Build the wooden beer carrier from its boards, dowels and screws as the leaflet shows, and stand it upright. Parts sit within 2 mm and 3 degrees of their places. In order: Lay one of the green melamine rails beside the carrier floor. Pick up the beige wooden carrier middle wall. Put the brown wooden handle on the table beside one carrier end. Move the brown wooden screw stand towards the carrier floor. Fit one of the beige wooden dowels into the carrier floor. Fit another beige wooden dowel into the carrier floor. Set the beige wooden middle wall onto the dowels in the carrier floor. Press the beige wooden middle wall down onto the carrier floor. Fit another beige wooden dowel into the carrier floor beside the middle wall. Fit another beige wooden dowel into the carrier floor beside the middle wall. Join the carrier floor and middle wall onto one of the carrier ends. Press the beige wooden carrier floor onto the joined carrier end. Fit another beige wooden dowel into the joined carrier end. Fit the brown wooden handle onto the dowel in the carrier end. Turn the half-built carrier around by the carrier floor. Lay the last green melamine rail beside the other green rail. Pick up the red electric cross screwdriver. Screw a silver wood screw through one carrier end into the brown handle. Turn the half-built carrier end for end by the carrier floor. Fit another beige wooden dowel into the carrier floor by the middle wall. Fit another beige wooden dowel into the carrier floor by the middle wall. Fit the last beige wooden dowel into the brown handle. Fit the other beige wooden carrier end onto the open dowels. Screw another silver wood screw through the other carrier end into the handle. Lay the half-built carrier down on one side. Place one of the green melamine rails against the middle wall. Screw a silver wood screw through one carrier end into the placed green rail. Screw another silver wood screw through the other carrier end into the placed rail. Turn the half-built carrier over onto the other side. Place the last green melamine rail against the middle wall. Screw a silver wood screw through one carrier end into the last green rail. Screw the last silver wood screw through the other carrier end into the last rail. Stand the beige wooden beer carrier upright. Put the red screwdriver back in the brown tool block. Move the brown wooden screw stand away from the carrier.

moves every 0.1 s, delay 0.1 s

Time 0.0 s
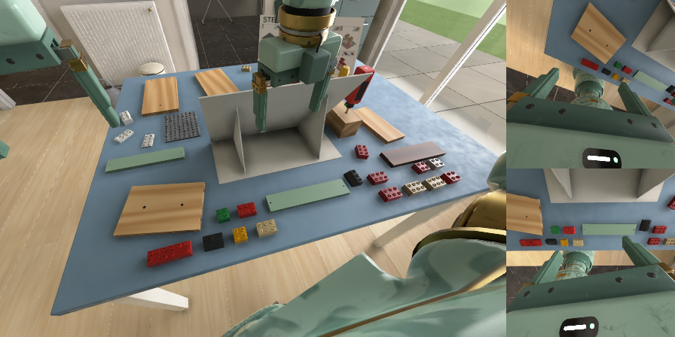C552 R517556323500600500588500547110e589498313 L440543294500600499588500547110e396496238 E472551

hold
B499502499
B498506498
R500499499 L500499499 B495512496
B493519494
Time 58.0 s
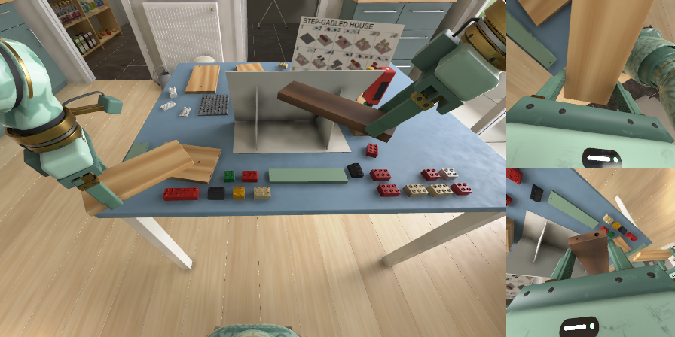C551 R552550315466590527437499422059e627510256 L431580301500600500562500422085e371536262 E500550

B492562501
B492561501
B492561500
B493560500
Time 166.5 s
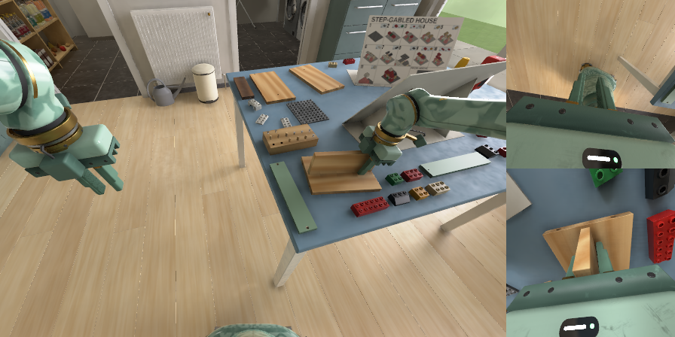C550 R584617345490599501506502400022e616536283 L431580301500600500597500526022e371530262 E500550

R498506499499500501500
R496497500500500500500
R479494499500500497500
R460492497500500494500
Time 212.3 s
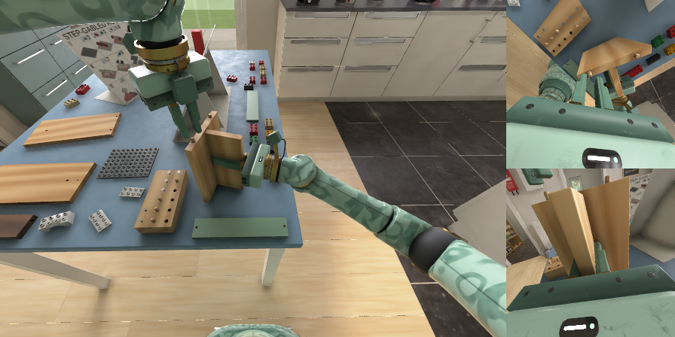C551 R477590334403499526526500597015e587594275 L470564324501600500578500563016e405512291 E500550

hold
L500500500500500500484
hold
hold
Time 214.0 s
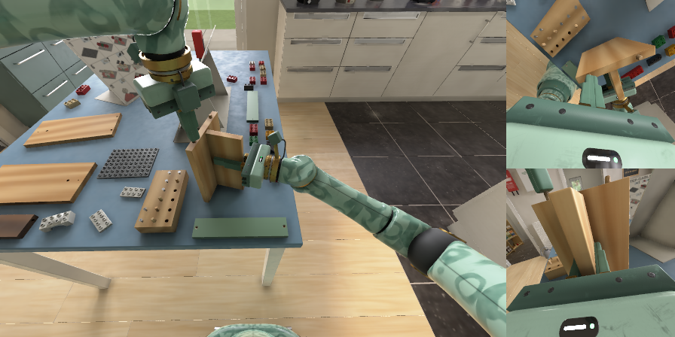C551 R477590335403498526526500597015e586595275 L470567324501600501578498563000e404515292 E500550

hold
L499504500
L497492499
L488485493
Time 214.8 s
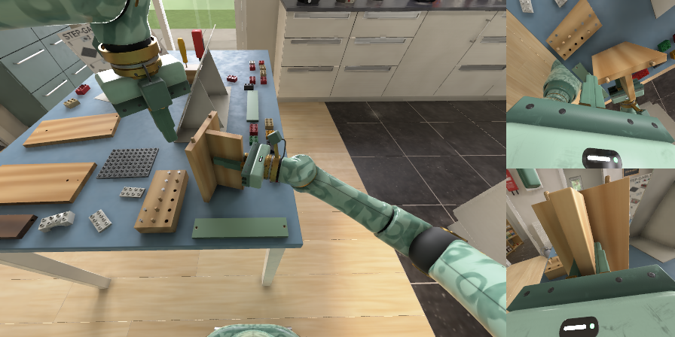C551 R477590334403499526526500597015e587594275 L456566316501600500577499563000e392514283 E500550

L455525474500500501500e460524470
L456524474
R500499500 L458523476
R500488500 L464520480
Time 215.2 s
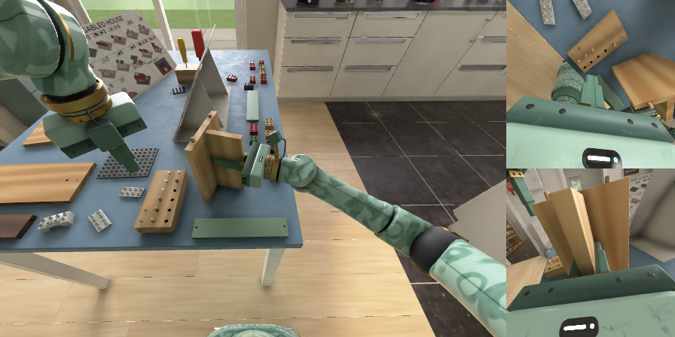C551 R477590334403499526526500597015e587594275 L438575306501600501577499563000e376524268 E500550

R502475500 L473515484
R508466498502500496500 L486508491
R515466494504499492500 L495502496
R524473492505499487500
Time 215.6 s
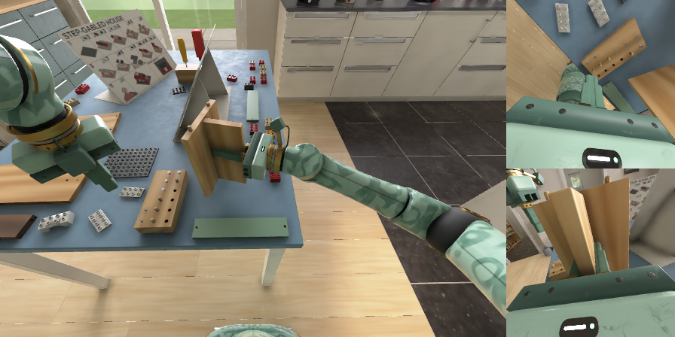C551 R480578333403505525525497597015e596579283 L431580301501600500578499563000e371528261 E500550

R529482490506499484500
R532486489506498482500
R532487488506497482500
R533488488506497482500
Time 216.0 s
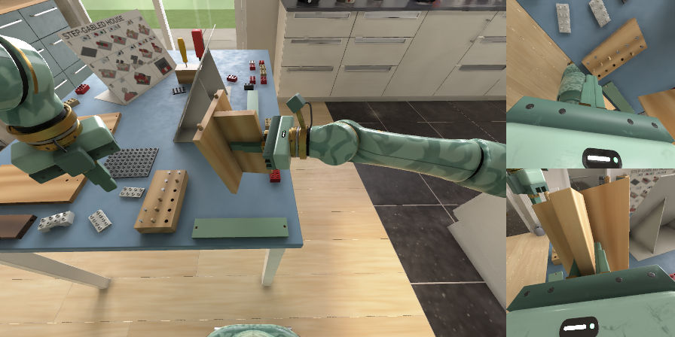C551 R491573329406524524521485597015e607556287 L431580301500600500578500563000e371528261 E500550

R532488488506496482500
R532488488506495482500
R532488488506494482500
R533488489505494482500
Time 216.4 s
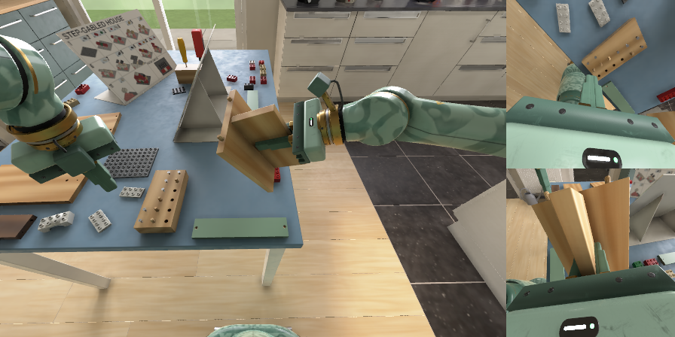C551 R505568324414546522510472596015e616541281 L431580301500600500578500563000e371527261 E500550

R533488488505494482500
R533488488505493482500
R534488488504492482500
R534488488503492482500
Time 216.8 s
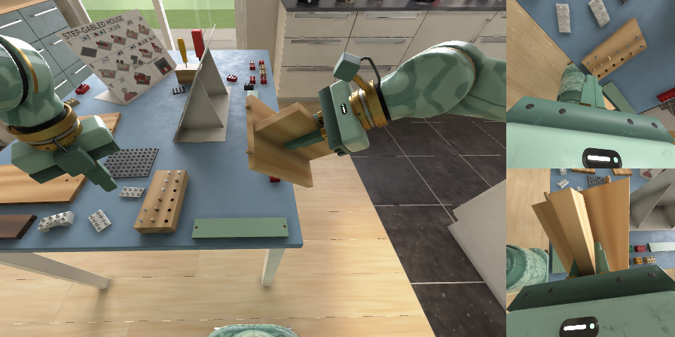C551 R519564319427566519493465593015e622531275 L431580301500600500577500563000e371527261 E500550

R535488488503491482500e507480486
R535488488503491483500e504480488
R535488488502491483500
R535488488501490483500
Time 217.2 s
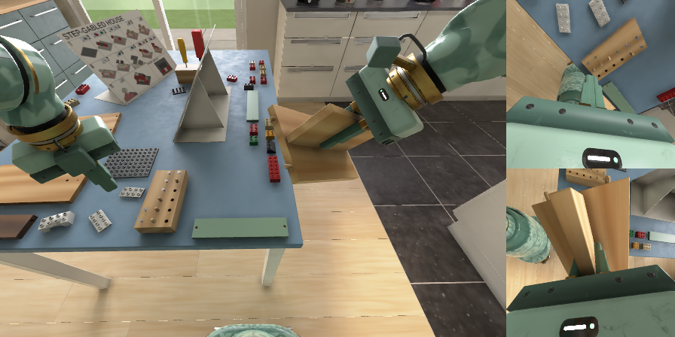C551 R533560315444582514473466590015e625523269 L431580301500600500578500563000e371528261 E500550

R536487488500489482500
R536487487500489482500
R536486487500489483500
R536486488499489483500
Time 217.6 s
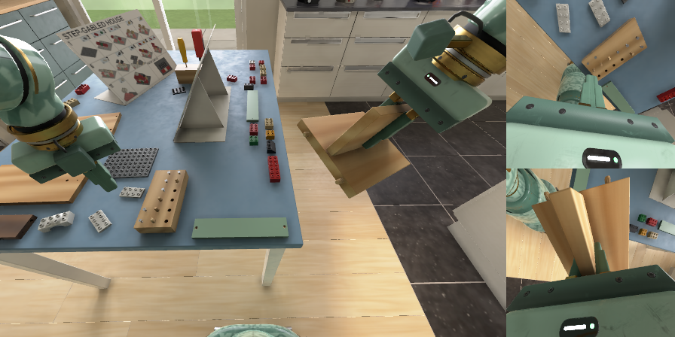C551 R551554309467594508450476583015e626516263 L431580301500600500578500563000e371528261 E500550

R536486488498489483500
R535486487498489484500 L500500500
R534486487497489485500e499484489
R529488490497491487500
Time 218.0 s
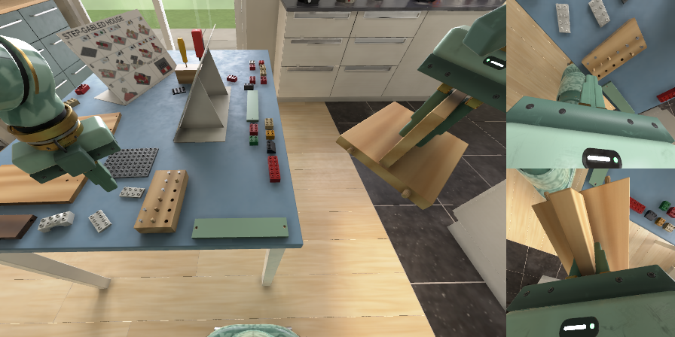C551 R564550305486599503436489576015e627513259 L431580302500600500577500563000e371528261 E500550

R521490493498493490500
R512494496498496494500
R504497498
hold
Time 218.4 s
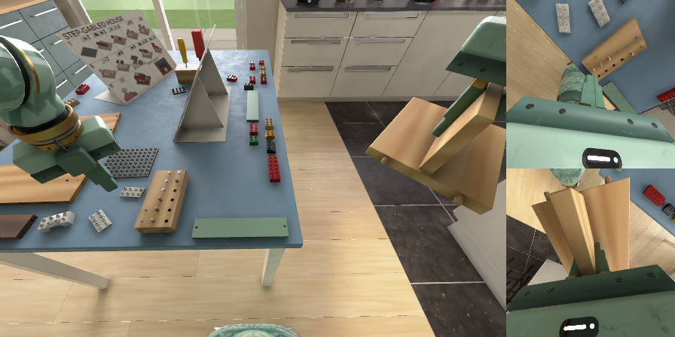C551 R572547302498600499429499571015e626508256 L431580302500600500577500563000e371528261 E500550

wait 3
R500499499
hold
R500499499
hold
hold
B500501500
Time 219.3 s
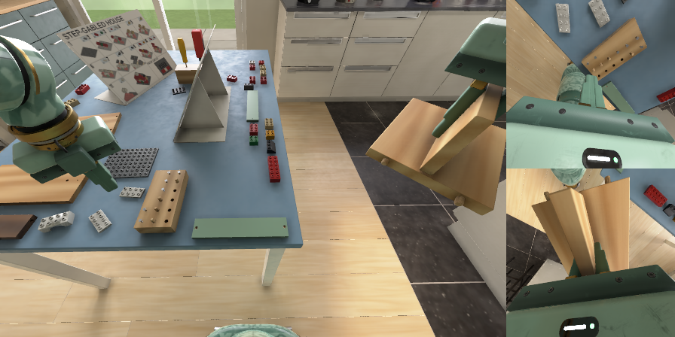C551 R572547302498600499429499570015e626509257 L431580302500600500578500563000e371528261 E500550

B500505500
B500511500
B500517500
B500523500
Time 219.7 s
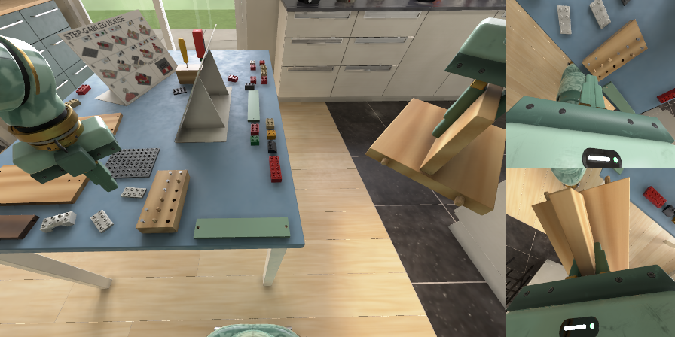C551 R572548302498600499429499570015e626509257 L431580302500600500577500563000e370528261 E500550

R499499499501500499500 B499529500
R499499499 B499534500
B499539500
B500544500
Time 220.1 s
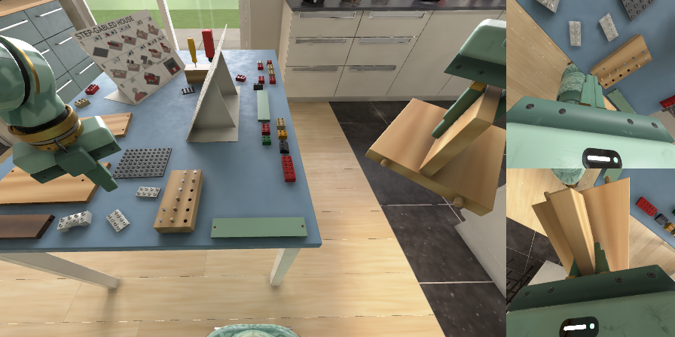C551 R572548302499600500429499570015e624509257 L431580302500600500577500563000e369528261 E500550

R499498500 B500549500
B499553500
B499556500
B499559500
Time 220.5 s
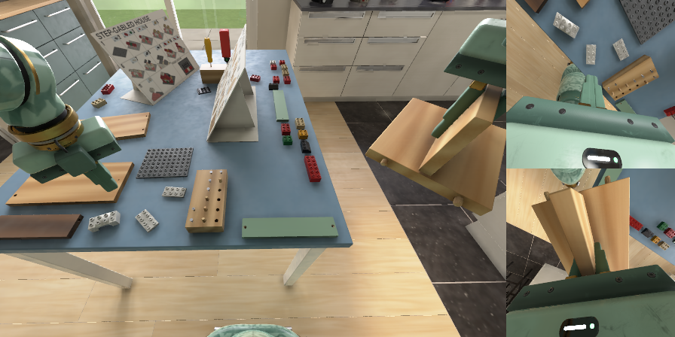C551 R572548302499600500429499570015e623508256 L431580302500600500577500563000e368528261 E500550

B499561500
B499564500
B499566500
B499566500
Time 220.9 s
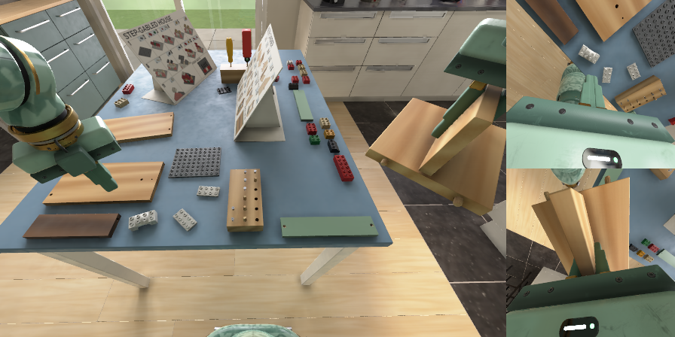C551 R571548302499600500429499570015e623508256 L431580302500600500577500563000e367528261 E500550

B499566500
B499566500
B499566500
B499565500
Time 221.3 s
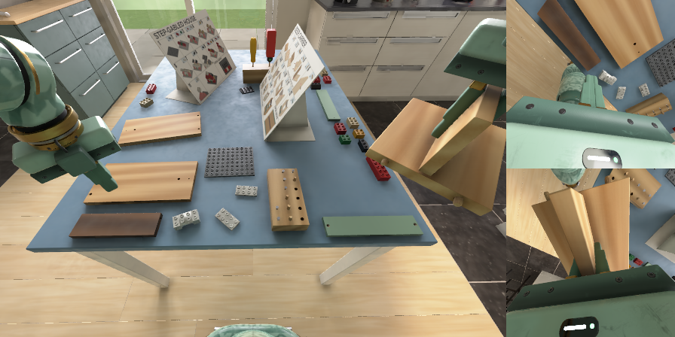C551 R572548302499600500429499570015e626508257 L431580302500600500578500563000e371528261 E500550

B499563500
B499560500
B499558500
B499554500
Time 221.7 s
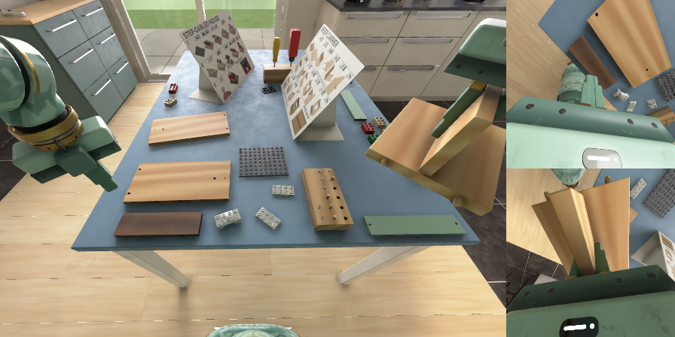C551 R572547302499600500429499570015e624508257 L431580302500600500578500563000e368528261 E500550

B499551500
B499546500
B499542500
B500537500
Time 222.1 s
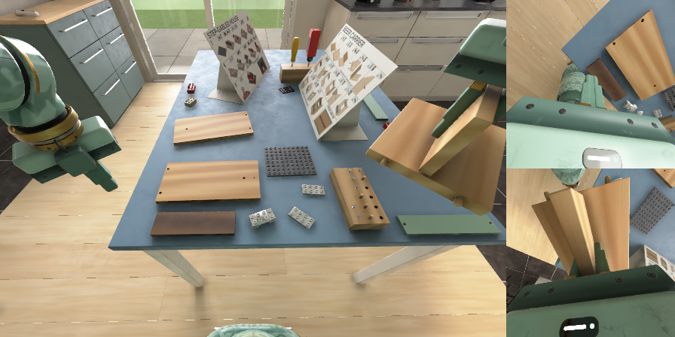C551 R572547302499600500429499570015e625508257 L431580302501600500578500563000e369528261 E500550

B500532500
B500526500
B499520500
B499514500
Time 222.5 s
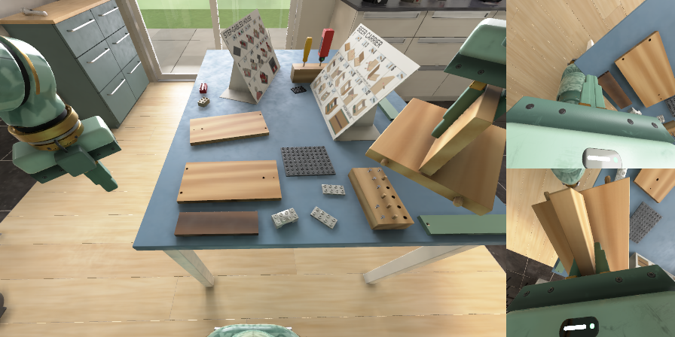C551 R572547302499600500429499570015e626508256 L431580302501600500578500563000e370528261 E500550

B500508500
hold
hold
hold
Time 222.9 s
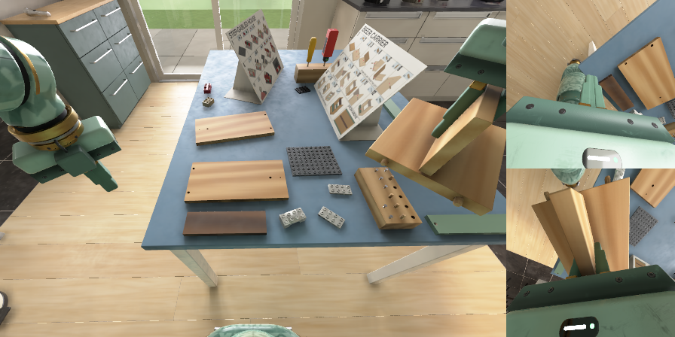C551 R572548302499600500429499570015e626508256 L431580302500600500578500563000e371528261 E500550

hold
hold
hold
hold
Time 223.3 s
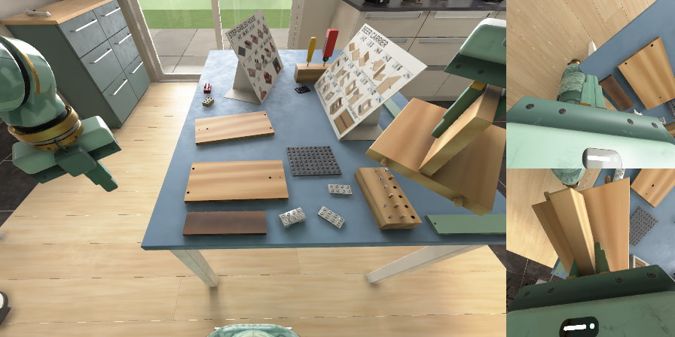C551 R572548302499600500429499570015e626508256 L431580302500600500578500563000e371528261 E500550

hold
R493500501500496502500
R486502502500491505500
R479504504501488508500
R476504505502486510500
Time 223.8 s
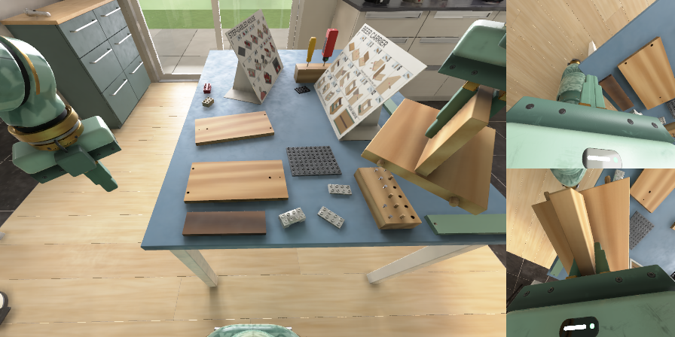C551 R568548303494600499423496564015e626510259 L431580302500600500577500563000e371528261 E500550

R474504505502484511500
R474505505502483511500
R473505505503484511500
R473505505504484511500
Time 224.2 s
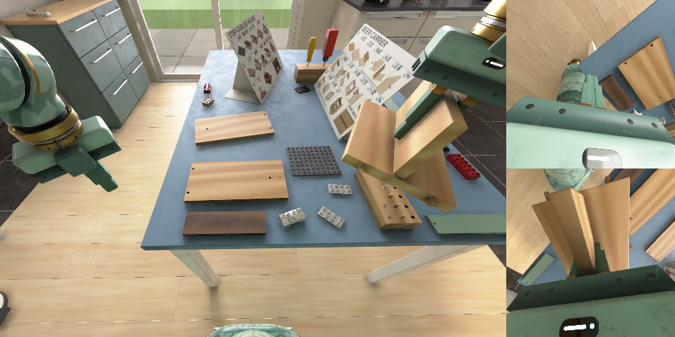C551 R557551305479598498412482545015e625513263 L431580302500600500578500563000e371528261 E500550

R474505505505484511500
R474506506505485512500
R474505506506485512500
R474505506506485511500
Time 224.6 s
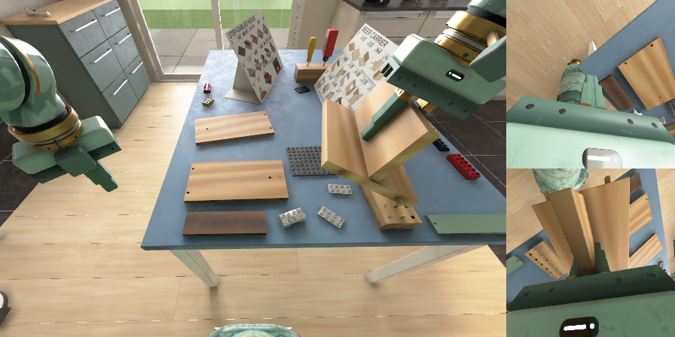C551 R547554308466594498409467525015e624515267 L431580302500600500578500563000e371528261 E500550

R473505506507485511500e496506509
R473506506508486511500
R474506506509486512500
R474506506508486512500
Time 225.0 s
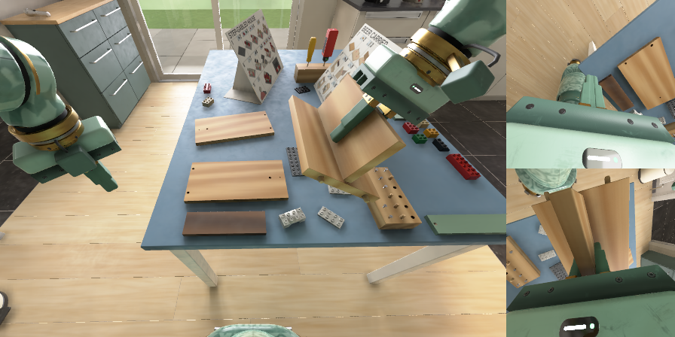C551 R534557311450587498413450499015e621520272 L431580302500600500578500563000e371528261 E500550

R474506507509486511500
R473505507510487511500
R473505507510487512500
R474506507511488512500
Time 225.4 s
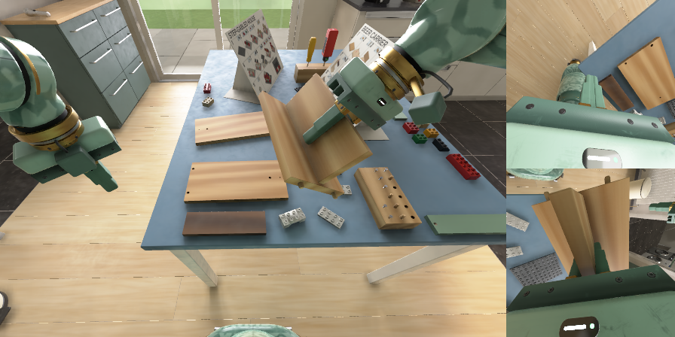C551 R525560314439579497423440479015e619524276 L431580302500600500577500563000e371528261 E500550

R474506507511488512500
R473506507512488512500
R473506507512489512500
R473506507513490512500
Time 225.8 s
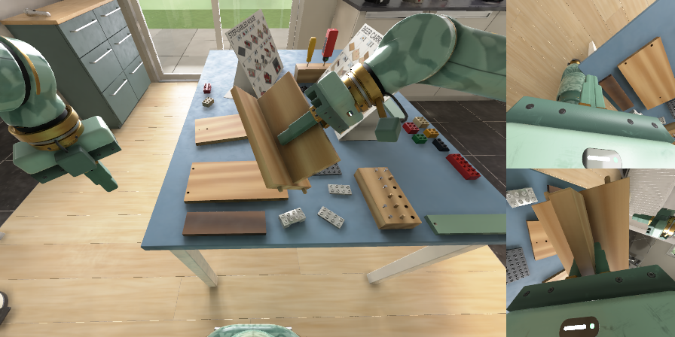C551 R513563317427568496440433456015e616531281 L431580302500600500578500563000e371528261 E500550

R473506507513490511500
R473505507513490511500
R473506507514491512500
R473506508514492512500
